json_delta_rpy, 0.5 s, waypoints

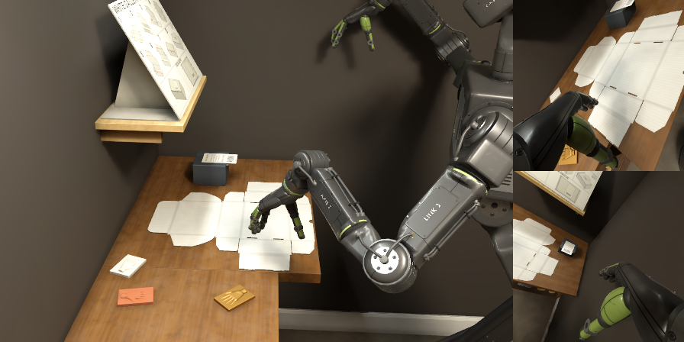R 418 -435 1251, 0 0 -100, 100 0 0, 96, tips 15 -12 123, 21 106 124, 4 106 125, -13 107 122, -28 104 102. L 480 161 897, -13 2 -99, -96 25 13, 96, tips 15 12 123, 21 -106 124, 4 -106 125, -13 -107 122, -28 -104 102. Base. Camera 205 1295 1593, 26 -87 -42, -95 -30 3

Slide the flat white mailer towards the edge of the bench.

{"right": {"position": {"x": 126.1, "y": 49.2, "z": -36.3}, "rotation": {"roll": -6.6, "pitch": -3.6, "yaw": 5.5}}, "left": {"position": {"x": -6.7, "y": 7.3, "z": -2.9}, "rotation": {"roll": 0.9, "pitch": 1.3, "yaw": 0.9}, "thumb": {"thumb_x": -0.1, "thumb_y": 0.0, "thumb_z": 0.0}}, "base": {"forward": 0.1, "left": -0.1, "turn_left": 0.0}}
